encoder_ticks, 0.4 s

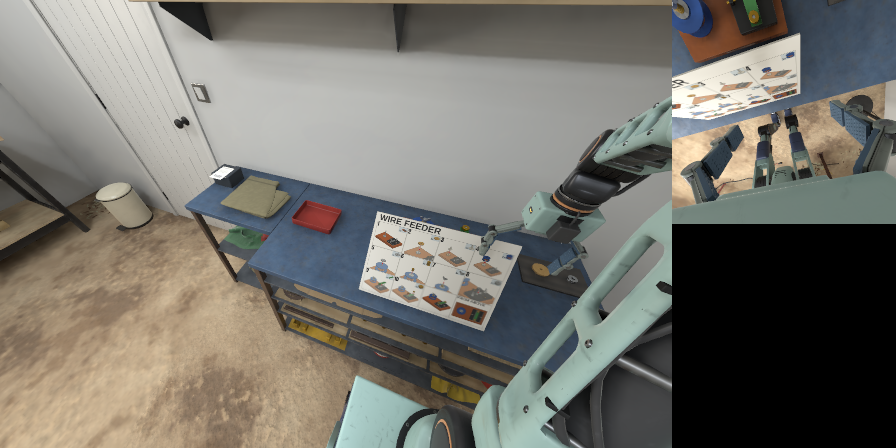R joints -2 16 -21 106 6 59 -22, 455 -122 1089, 0 0 -100, 0 -100 0, 138. Torso joints 405. Base. Camera -5 165 1543, 65 26 -71, 37 -93 0
2027,2225,1811,3257,2120,2723,1803,138,405,0,0,2048

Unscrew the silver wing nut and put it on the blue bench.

2027,2225,1811,3256,2120,2724,1803,138,405,20,57,2060
